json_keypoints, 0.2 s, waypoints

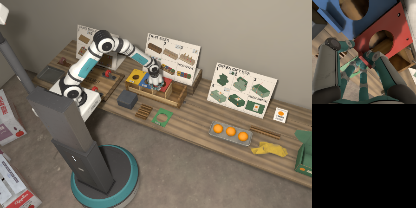R 507 -336 155, 13 0 -99, -3 -100 -1, 36, tips 0 -49 147, 10 -4 147, 10 11 149, -10 11 148, -9 -4 147. Base. Camera -664 -1002 1653, 54 32 -78, 43 -90 -7
{"arm": {"points": [492.2, -336.9, 273.8, 508.2, -308.3, 155.0, 506.7, -364.6, 154.6], "thumb": [0.0, -48.7, 147.0], "index": [9.8, -3.6, 147.0], "middle": [10.2, 11.1, 148.7], "ring": [-9.9, 10.8, 148.3], "little": [-9.5, -3.5, 146.7]}, "base": [0.0, 0.0, 0.000]}

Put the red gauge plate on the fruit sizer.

{"arm": {"points": [491.2, -337.1, 266.9, 508.3, -316.1, 148.2, 507.3, -357.5, 148.0], "thumb": [0.0, -48.8, 147.0], "index": [-2.2, 0.0, 139.8], "middle": [3.5, 5.6, 144.7], "ring": [-2.2, 6.2, 144.3], "little": [1.6, -0.4, 140.2]}}
